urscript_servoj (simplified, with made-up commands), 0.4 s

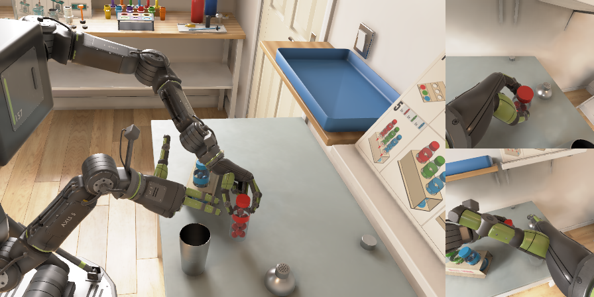R joints 16 14 -10 127 26 -83 57, 484 -105 955, 20 67 -71, 96 -29 0, 96, tips 123 4 33, 26 143 97, 4 153 102, -10 38 59, -27 36 54. L joints 73 19 -95 76 27 -36 122, 639 -43 876, 20 -68 -71, -96 -28 0, 41, tips 14 -17 124, 24 -72 126, 6 -74 125, -10 -43 56, -22 -42 51. Torso joints 413. Base. Camera 578 -835 1610, -1 82 -57, 99 7 9
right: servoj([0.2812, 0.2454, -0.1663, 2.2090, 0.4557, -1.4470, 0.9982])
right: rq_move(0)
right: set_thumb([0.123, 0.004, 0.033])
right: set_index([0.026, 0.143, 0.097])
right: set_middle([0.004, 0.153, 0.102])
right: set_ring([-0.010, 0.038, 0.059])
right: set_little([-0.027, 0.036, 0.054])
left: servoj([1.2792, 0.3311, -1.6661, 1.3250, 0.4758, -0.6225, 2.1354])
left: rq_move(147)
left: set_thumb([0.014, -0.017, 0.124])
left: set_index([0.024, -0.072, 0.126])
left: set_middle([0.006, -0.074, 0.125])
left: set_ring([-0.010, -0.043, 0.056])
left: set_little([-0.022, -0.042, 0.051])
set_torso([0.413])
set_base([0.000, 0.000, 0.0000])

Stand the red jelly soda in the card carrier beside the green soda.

right: servoj([0.2772, 0.2455, -0.1668, 2.2081, 0.4544, -1.4424, 0.9968])
right: set_thumb([0.122, 0.004, 0.033])
left: servoj([1.3412, 0.5389, -1.6557, 1.5562, 0.4948, -0.7084, 2.1641])
left: rq_move(187)
left: set_thumb([0.016, -0.038, 0.120])
left: set_index([0.023, -0.062, 0.124])
left: set_middle([0.006, -0.066, 0.123])
left: set_ring([-0.011, -0.043, 0.055])
left: set_little([-0.022, -0.042, 0.050])
set_torso([0.415])
